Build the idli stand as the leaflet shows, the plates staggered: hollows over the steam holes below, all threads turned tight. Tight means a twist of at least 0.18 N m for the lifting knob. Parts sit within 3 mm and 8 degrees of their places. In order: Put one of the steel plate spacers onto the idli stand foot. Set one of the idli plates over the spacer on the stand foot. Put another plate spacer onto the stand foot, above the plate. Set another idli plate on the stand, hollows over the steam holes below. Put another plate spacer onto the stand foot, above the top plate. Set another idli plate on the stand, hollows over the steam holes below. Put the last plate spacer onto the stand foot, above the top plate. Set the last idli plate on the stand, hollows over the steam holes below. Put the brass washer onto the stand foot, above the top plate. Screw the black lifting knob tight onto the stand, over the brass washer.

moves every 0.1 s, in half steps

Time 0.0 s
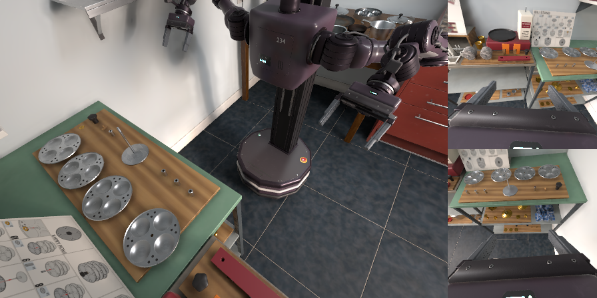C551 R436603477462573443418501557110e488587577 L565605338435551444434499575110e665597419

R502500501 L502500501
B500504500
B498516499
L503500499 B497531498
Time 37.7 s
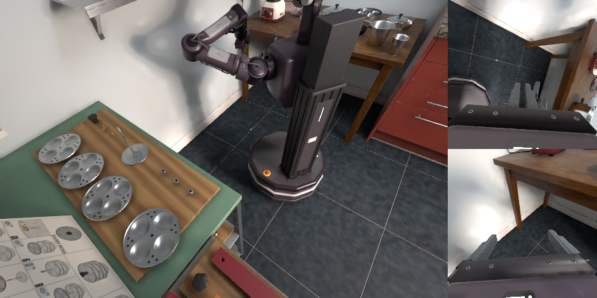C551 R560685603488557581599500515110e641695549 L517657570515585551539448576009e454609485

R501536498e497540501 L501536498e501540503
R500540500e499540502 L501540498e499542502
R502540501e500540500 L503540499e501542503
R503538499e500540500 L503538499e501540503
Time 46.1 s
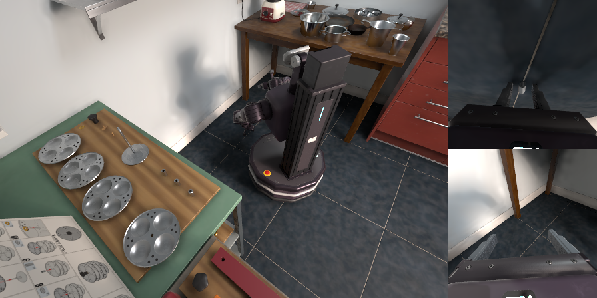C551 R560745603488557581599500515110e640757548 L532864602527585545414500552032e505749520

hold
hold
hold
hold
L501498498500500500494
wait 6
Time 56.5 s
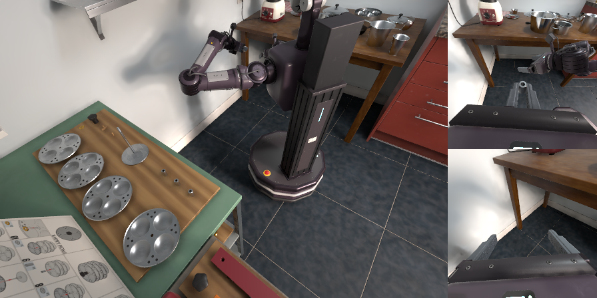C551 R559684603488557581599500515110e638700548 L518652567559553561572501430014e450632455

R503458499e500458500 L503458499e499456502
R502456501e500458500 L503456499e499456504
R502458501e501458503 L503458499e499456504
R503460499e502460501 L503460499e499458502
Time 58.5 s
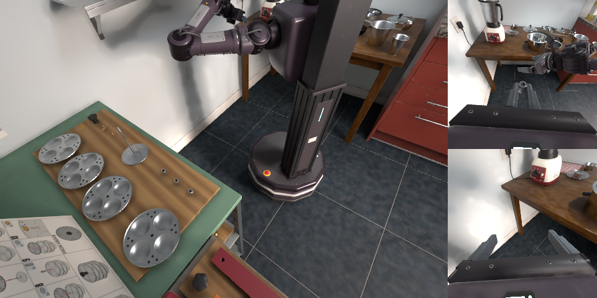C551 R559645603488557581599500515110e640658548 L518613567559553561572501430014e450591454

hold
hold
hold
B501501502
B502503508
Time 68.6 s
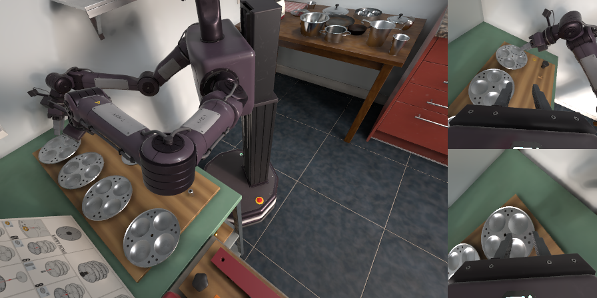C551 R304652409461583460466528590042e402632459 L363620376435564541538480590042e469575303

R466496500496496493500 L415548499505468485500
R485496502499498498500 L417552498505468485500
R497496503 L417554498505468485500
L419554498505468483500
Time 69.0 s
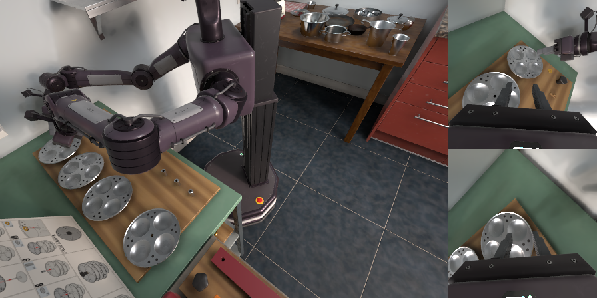C551 R299651408465583457465531589042e398623460 L341632376436572526509473596042e450574314

L419554498507468483500
L419554498505468485500
L421554497505468485500
L423552497505468485500
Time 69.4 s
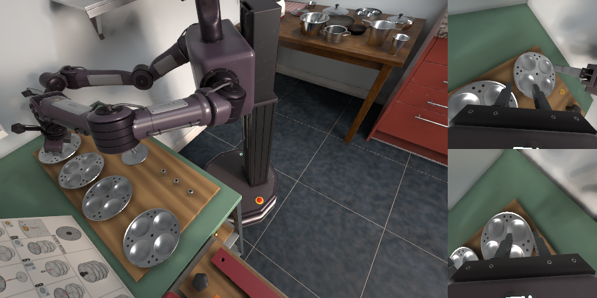C551 R299651408464583458465530589042e398623460 L325643376440578516485469594042e433578330

L430548497505472485500
L448538499504478489500
L470526497502486494500
L487512496501492498500
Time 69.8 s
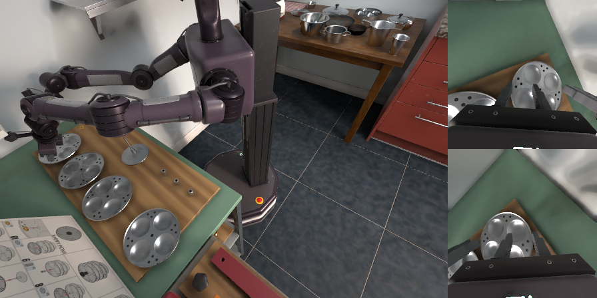C551 R298651409465583457465531589042e398624460 L312651376445583509466469589042e423584349

hold
hold
hold
hold
hold
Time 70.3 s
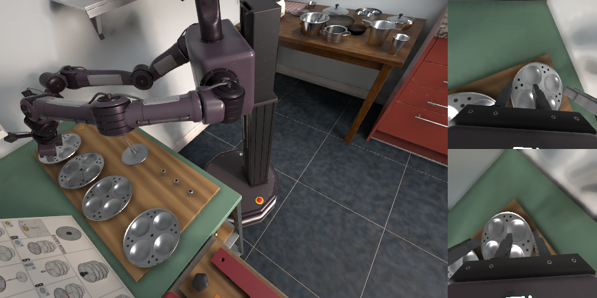C551 R299651409465583457465531589042e398623460 L312651376445583508465469588042e422585350

R506496500 L507498498
R508496500 L507498496
hold
hold
hold
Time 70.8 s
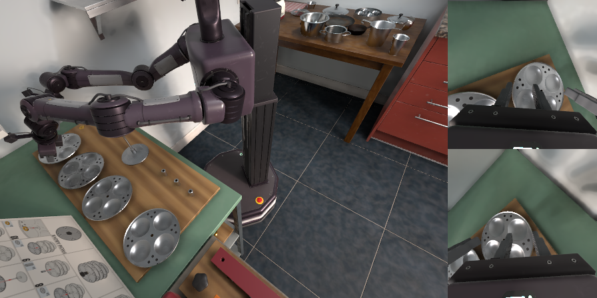C551 R299651409465583458465530589042e398624460 L312651375445583508465469588042e423585349

R504510501498500499500 L506510502498500499500
R506522502 L506522502
R506528502 L504528501
R504524501 L504526501
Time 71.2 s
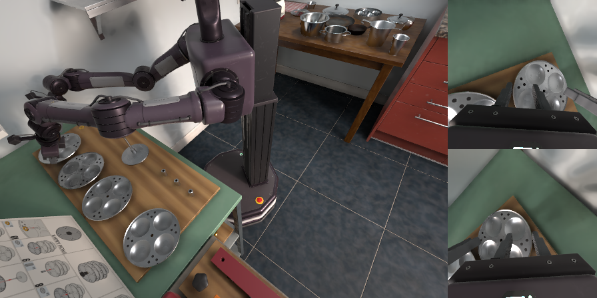C551 R299655409465583457465531588042e399626461 L312656376446584507465470589042e422587350

R505518497 L503520503499500502500
R506512494 L500510506
R509504490 L500504508
R509498490 L501500511
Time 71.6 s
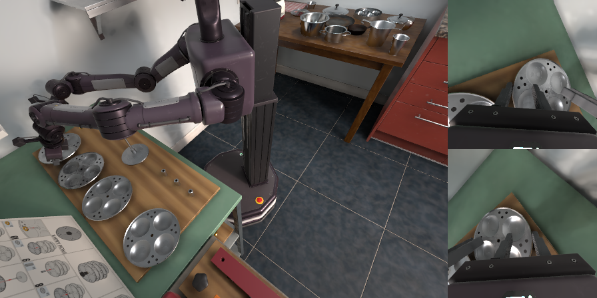C551 R300659407465583457465531588042e399627461 L311659377445583507466469589042e422589351

R506496494e502498492
Re502498492 L503498505
hold
hold
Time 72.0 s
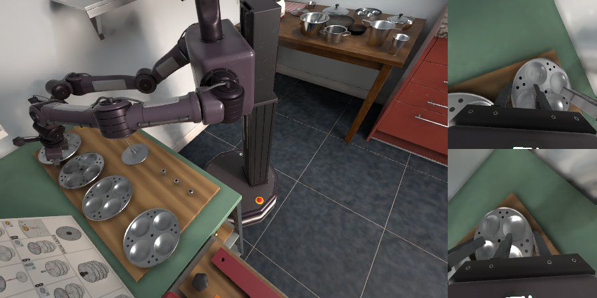C551 R300659407465583457466531589043e400628460 L311659377445583507465470589043e421589352

R507484498 L505484506
R507470498 L504470507
R507454504 L505454512
R510444514 L508442523
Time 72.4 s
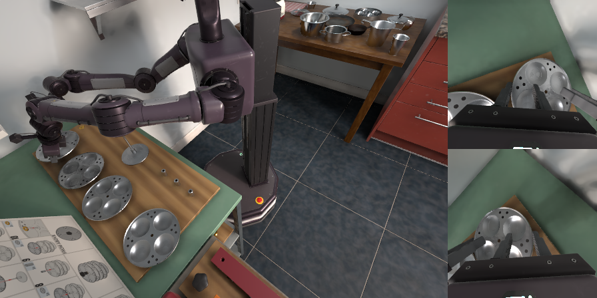C551 R300654408465583457466531589043e400627459 L311654378445583507465470589043e422586352

R514434529 L512434537
R516432543 L514432550
R517432547 L517432555
R516434549 L517434555e498466539
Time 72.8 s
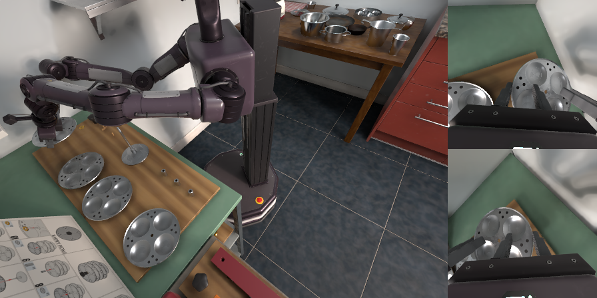C551 R302640417464583457466531589043e399624458 L314640387445583507465470589043e422579355

R517438553 L517440560
R520446558 L520446565
R522460563 L521460569
R521474563 L521474569
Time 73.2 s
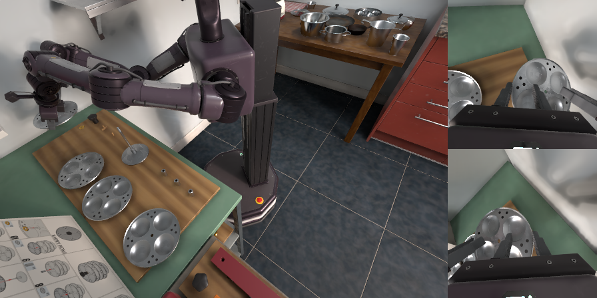C551 R306629430464583457466531589043e399620455 L318629400445583507465470589043e423572362

R518486550 L517486555
R515494534 L512492537
R510496516 L507496519
hold
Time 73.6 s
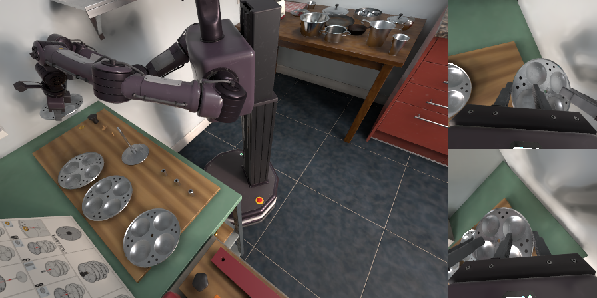C551 R308628438465583457466531589043e399619452 L320628409445583507465470589043e423572367

L504496501
hold
hold
B500500501
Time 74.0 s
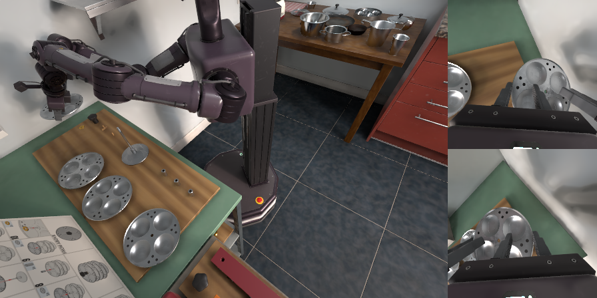C551 R308628439465583457466531589043e399619452 L320628409445583507465470589043e423572367

B500500503
B500500506
B499499508
B499499510
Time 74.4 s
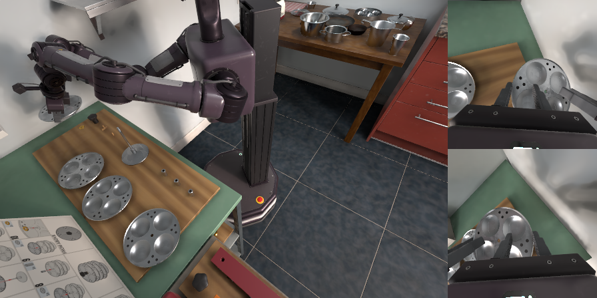C551 R308628435466583457464531588043e399619451 L320628405445583506463470588043e424572366

B499499511
B499499513
L504498501 B499499514
B499499515
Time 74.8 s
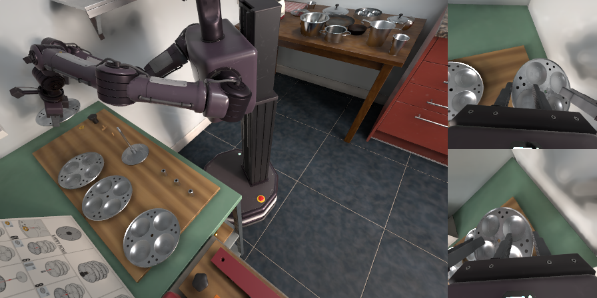C551 R308628428467583455460531586043e398619448 L322628399445583503460470587043e427572364

B499499516
B499499517
B499499517
B499499516
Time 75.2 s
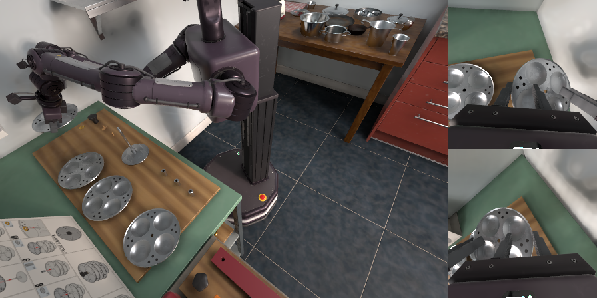C551 R309628419470583454456531584043e398619443 L324628390445583500455470584043e431572361

B499499515
B499499515
B499499514
B499499512
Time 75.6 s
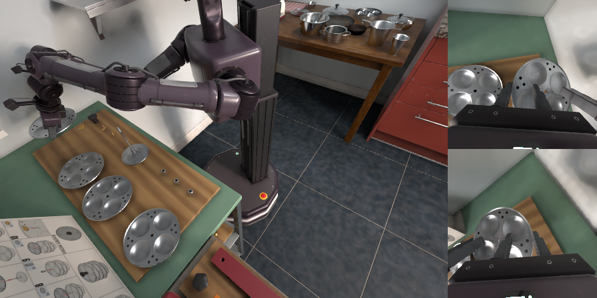C551 R310628411472583452452531582043e398619439 L326628383445583498452470582043e434572358

B499499510
B499499509
B500499507
B500500505
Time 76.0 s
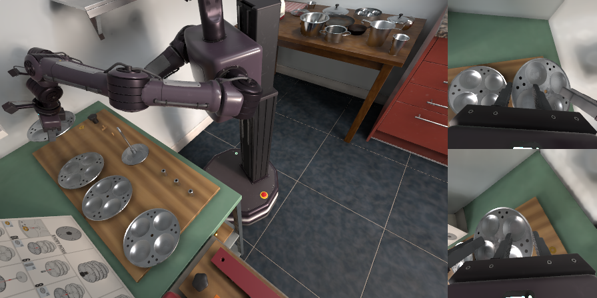C551 R311628407473583451450531581043e398619437 L328628379445583497450470581043e437572357

hold
B499500505
B499499513
B499498519
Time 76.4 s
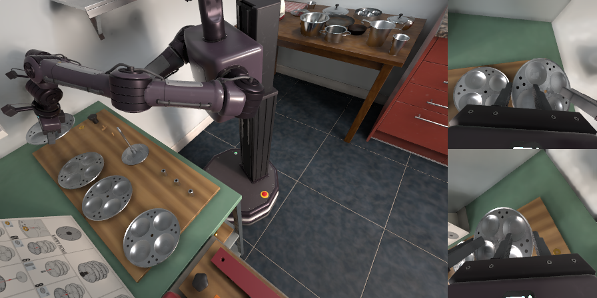C551 R312628402475583451448531579043e398619435 L329628375445583495447470580043e438572356

B499499514
hold
hold
hold
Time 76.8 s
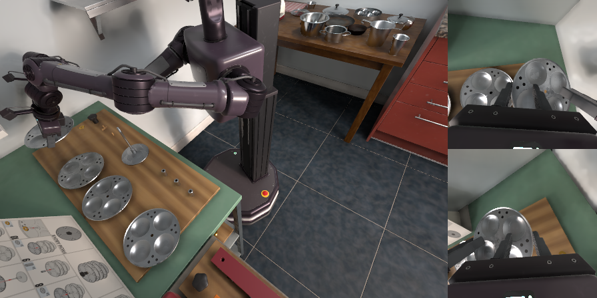C551 R312628399475583450446531579043e398619433 L330628372445583494446470579043e441572355

hold
hold
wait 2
R506490497 L503490502
R505482496e495486509 L503482502e496492507
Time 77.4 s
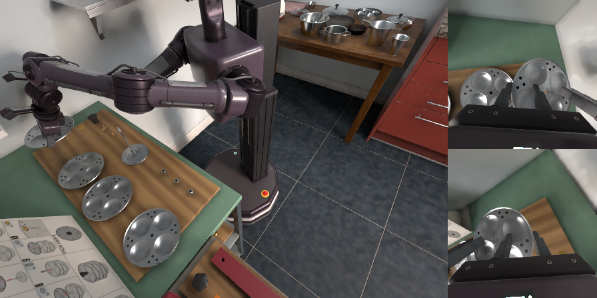C551 R312628399475583450447531579043e398619433 L330628372445583494446470579043e441571355

R506472497e494474510 L503472502e496480507
R505464499e495468509 L503466502e496472507
R506458497e495464509 L503460502e496468507
R505450499e493456508 L503450502e495464509
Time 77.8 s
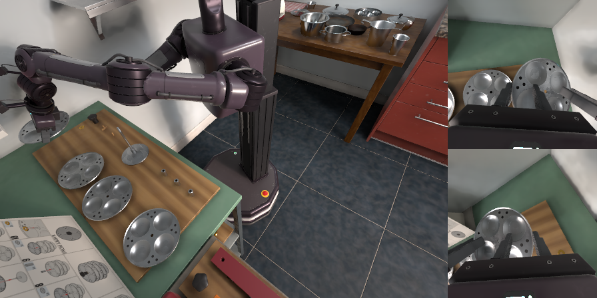C551 R312622399475583450447531579043e398612433 L330621372445583494446470579043e441564355

R506446497e494454506 L503446502e496462511
R506452497e493458508 L503452502e497464510
R506458497e493462508 L503460502e496468507
R506458497e495462509 L503460502e496468507
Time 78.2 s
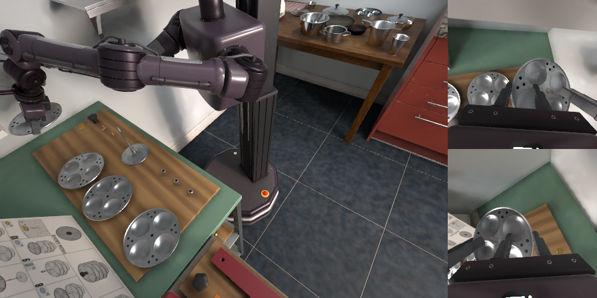C551 R312610399475583450447531579043e398602432 L330610372445583494446470579043e441555356

R506456497e495460509 L503458502e496466507
R506456497e495460509 L503456502e496466507
R506458497e495462509 L505460503e496466507
R506460497e495464509 L505462503e496468507
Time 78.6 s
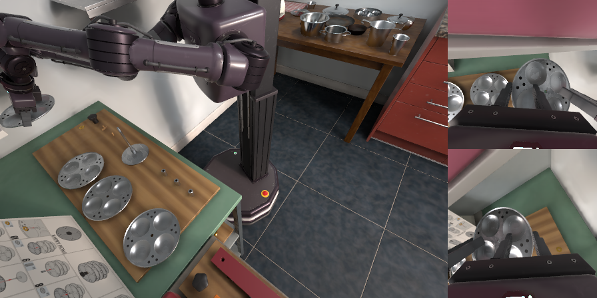C551 R312602399475583450447531579043e398593432 L330602372445583494446470579043e441546356

R506458497e493462508 L503458502e496468507
R506458497e493460508 L503458502e496468507
R506458497e495462509 L503460502e496470507
R506456497e495460509 L503458502e496468507
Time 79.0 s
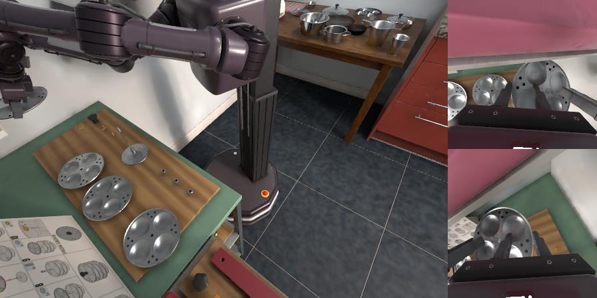C551 R312594399475583450447531579043e398584432 L330593372445583494446470579043e441537356

R506454497e493458508 L505456503e496464507
R508458498e495460509 L505458503e496466507
R508458498e495460509 L504460500e496468507
R506456497e492460509 L504458500e495468509
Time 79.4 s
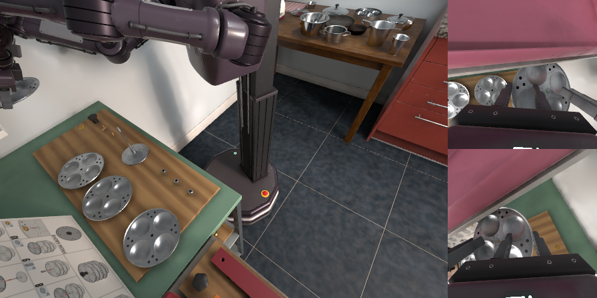C551 R312583399475583450447531579043e398575432 L330583372445583494446470579043e441528356

R506460497e494464510 L503460502e495470509
R506460497e494464510 L505462503e496468507
R506460497e494464510 L505462503e496468507
R508458498e494462510 L505458503e496468507
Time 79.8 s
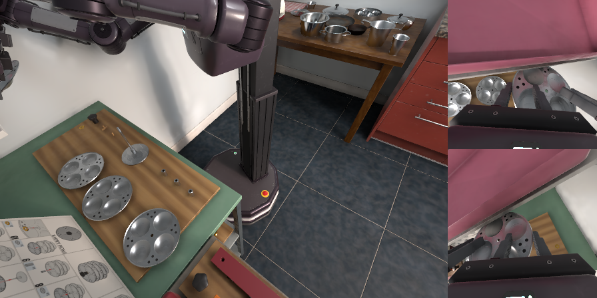C551 R312575399475583450447531579043e398567432 L330575372445583494446470579043e441519355

R508458498e495460509 L503458502e495468509
R507456495e494460510 L504456500e495466509
R507458495e492460509 L505458503e496466507
R506462497e494464510 L503462502e496470507
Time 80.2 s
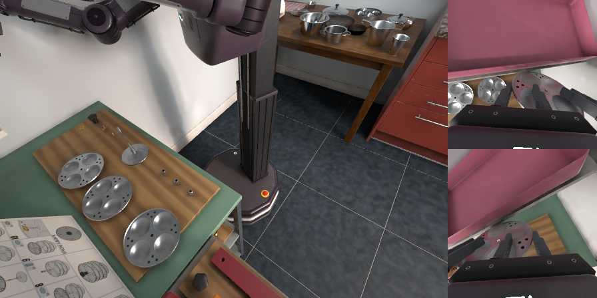C551 R312566399475583450447531579043e398558432 L330566372445583494446470579044e441511355

R506468497e496468511 L503468502e494472506
R506478497e496478511 L503478502e495482504
Re494490510
hold
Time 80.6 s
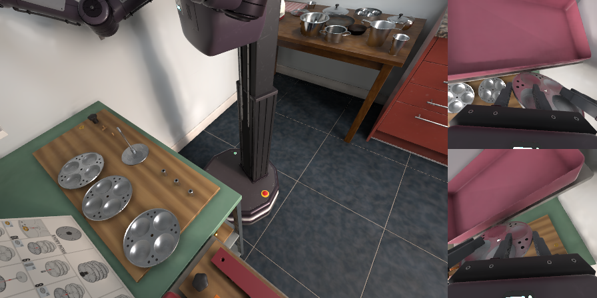C551 R312562399475583450447531579043e398553433 L330561372445583494446470579043e440505355

R506496497
hold
hold
R514510496500502500500 L508510502502504501500
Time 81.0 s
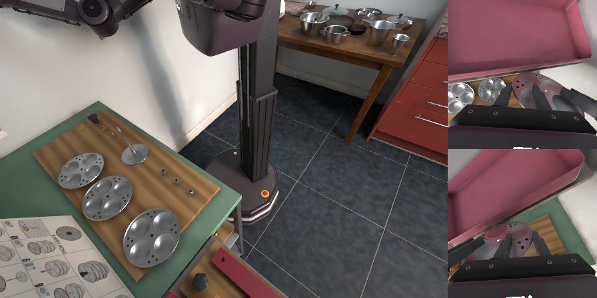C551 R312562399475583451447531579043e398553433 L330562372445583494446470579043e440505355

R520528498500504500500 L511530502502506501500
R525552496497506501500 L514554499502510501500
R530570496497510501500e533570507 L518572497502512501500
R534580497498512499500 L520580498502514501500
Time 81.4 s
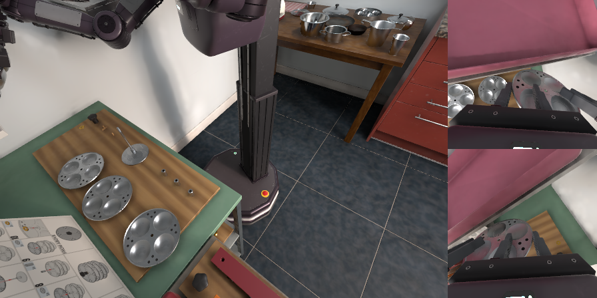C551 R317576399471583452453531582043e404563432 L333575371445583498452470582043e441510348

R536582498500512500500 L519582499499514502500
R535584499500512500500 L520584502501514503500
R537584500498512499500 L521584503502514501500
R540582498498510499500 L525584501502514501500
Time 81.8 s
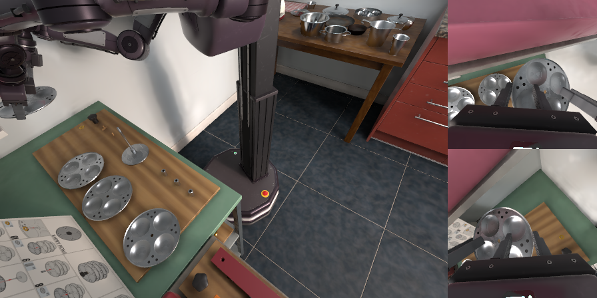C551 R322592399467583455460531586043e413580438 L336592370445583503459470586044e443519340

R546580497498510499500 L530580501502514501500
R558574496498510499500 L542574499502512501500
R570564494497510501500 L556564500502510501500e520524465
R580548493497506501500 L570550499502510501500
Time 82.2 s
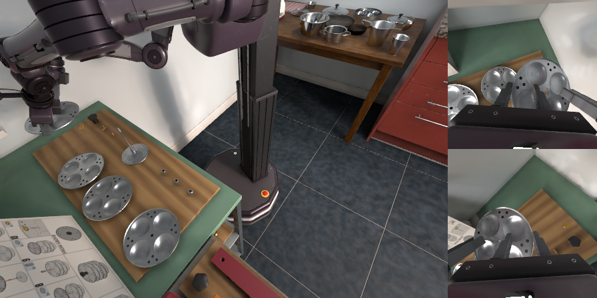C551 R336611399463583458468531590043e425594450 L346611369445583508467470590044e447526332

R587536490500504500500 L580534498
R592522489 L585522496502504501500
R594512490498500499500 L588512496
R594504490 L590504497
